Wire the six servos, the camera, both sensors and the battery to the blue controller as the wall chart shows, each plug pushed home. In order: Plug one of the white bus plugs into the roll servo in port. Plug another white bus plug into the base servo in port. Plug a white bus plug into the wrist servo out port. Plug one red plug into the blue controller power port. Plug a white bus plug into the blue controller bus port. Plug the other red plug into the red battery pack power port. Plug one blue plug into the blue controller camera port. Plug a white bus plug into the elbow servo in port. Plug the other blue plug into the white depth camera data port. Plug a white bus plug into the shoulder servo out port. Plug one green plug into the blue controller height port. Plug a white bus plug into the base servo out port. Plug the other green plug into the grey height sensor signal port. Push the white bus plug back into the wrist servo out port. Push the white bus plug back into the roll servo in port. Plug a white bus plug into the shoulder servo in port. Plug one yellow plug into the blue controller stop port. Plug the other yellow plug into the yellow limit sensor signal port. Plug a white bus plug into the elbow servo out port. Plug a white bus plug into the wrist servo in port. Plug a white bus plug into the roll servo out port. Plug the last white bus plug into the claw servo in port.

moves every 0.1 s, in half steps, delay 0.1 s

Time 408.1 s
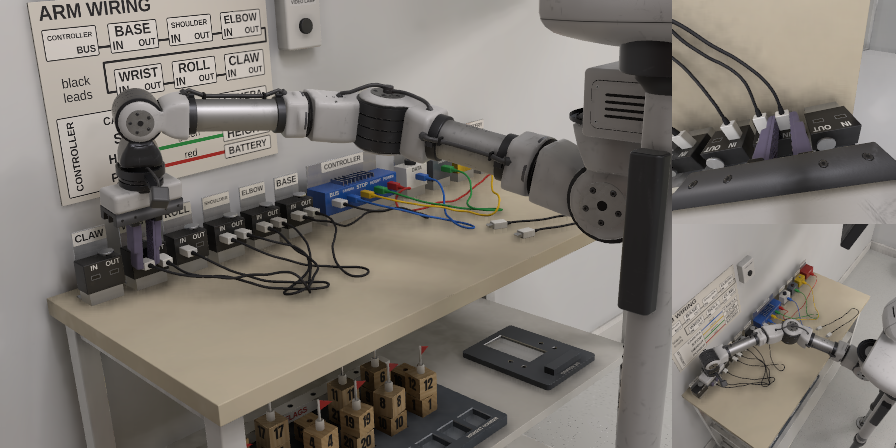C517 R421600536489599511427500431017e514553553

R503500497
hold
hold
R502500500500500498510
R502500500500500498504
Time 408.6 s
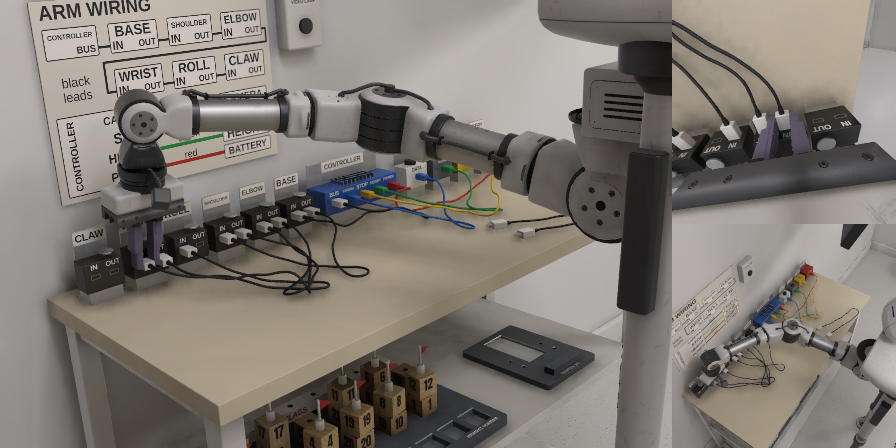C517 R421600536487598512427499431017e515553554

R503486497
R507462494e505474495
R513444493
R521444493497500497500
R528470497494500493500
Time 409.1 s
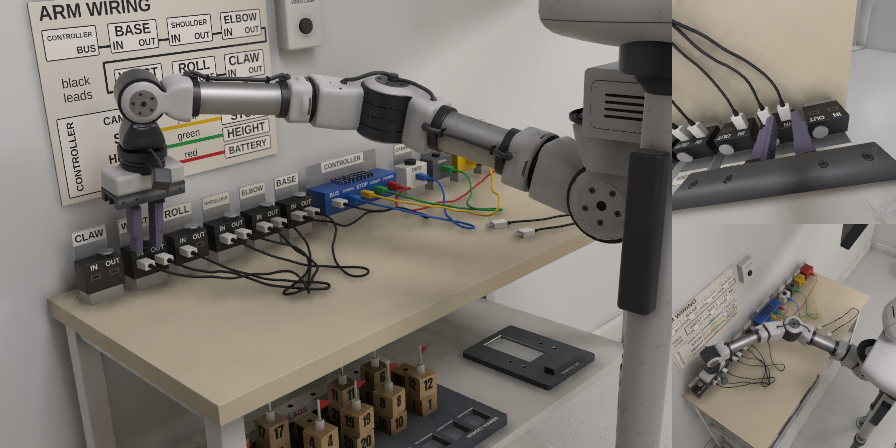C517 R423591535488599512427500431021e515548553

R538502505491500490500
R537522508489500490500
R526528506
R513520503
R504508501
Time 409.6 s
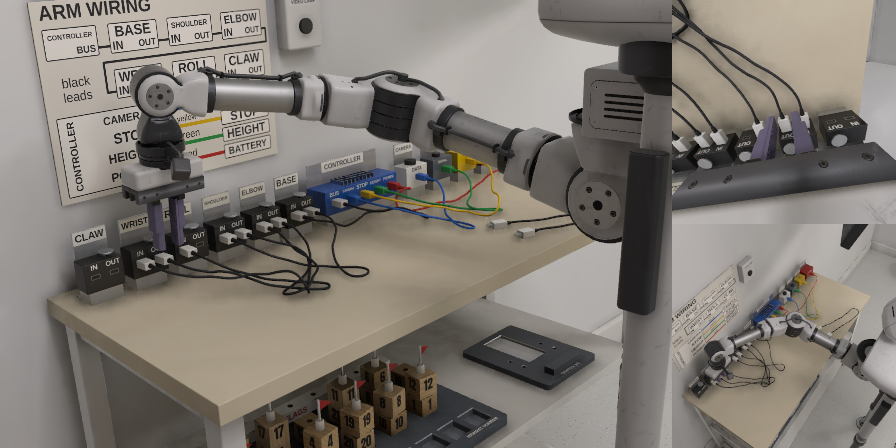C517 R431593536494600506427500431021e520549558

hold
R500500500
hold
hold
R500500500500500500489
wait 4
